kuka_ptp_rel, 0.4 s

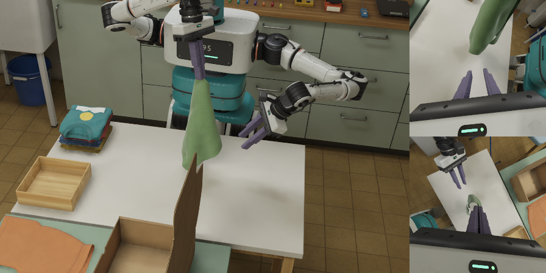R joints 121 6 -71 74 108 -103 17, 425 56 372, 19 22 -96, 86 -51 5, 2. L joints 73 68 -60 108 117 -85 -18, 406 208 144, -5 -57 -82, -85 -40 33, 34. Torso joints 282. Base. Camera 1808 392 1184, -79 -18 -59, -25 97 3

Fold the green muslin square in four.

R: PTP_REL {A1 0.52, A2 0.04, A3 -1.01, A4 -0.08, A5 0.64, A6 0.56, A7 -5.36}
R: GRIP(0.0)
L: PTP_REL {A1 -3.33, A2 0.49, A3 1.54, A4 -1.01, A5 2.95, A6 2.41, A7 -12.80}
SET_torso({t1 -1.2})
